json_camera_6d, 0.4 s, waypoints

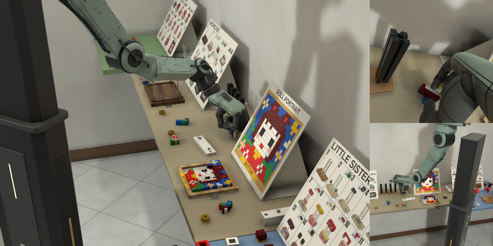R 177 32 2059, 7 90 42, 86 16 -48, 13, tips 23 33 129, 24 78 131, 8 52 84, -13 49 74. Base. Camera 940, -5 -90 -43
{"arm": {"position": [0.177, 0.032, 2.059], "rotation": [0.499, -0.395, 0.772, 0.864, 0.159, -0.477], "gripper": 0.013, "thumb": [0.023, 0.033, 0.129], "index": [0.024, 0.078, 0.131], "middle": [0.008, 0.052, 0.084], "ring": [-0.013, 0.049, 0.074]}, "base": [0.000, 0.000, 0.000]}

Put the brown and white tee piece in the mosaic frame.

{"arm": {"position": [0.129, 0.045, 2.006], "rotation": [0.652, -0.357, 0.669, 0.755, 0.230, -0.614], "gripper": 0.000, "thumb": [0.023, 0.038, 0.127], "index": [0.025, 0.071, 0.128], "middle": [0.008, 0.052, 0.077], "ring": [-0.013, 0.050, 0.070]}, "base": [0.000, 0.000, -0.001]}
